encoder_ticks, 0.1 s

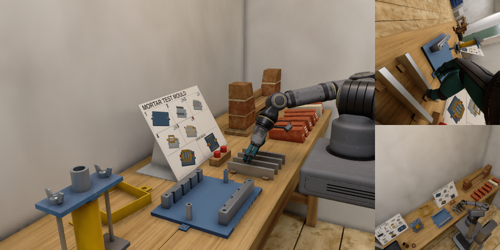R joints 97 89 79 136 -73 47 -69, 373 11 69, 34 0 -94, 0 100 0, 41, tips 13 12 104, 18 66 105, 3 66 105. Torso joints 578. Base. Camera 19 1013 508, 50 -82 -29, -86 -51 -4
3152,3065,2951,3593,1214,2577,1266,41,13,12,104,18,66,105,3,66,105,578,0,0,2048

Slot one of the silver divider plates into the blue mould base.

3147,3065,2951,3592,1212,2576,1269,41,13,12,104,18,66,105,3,66,105,578,0,0,2048
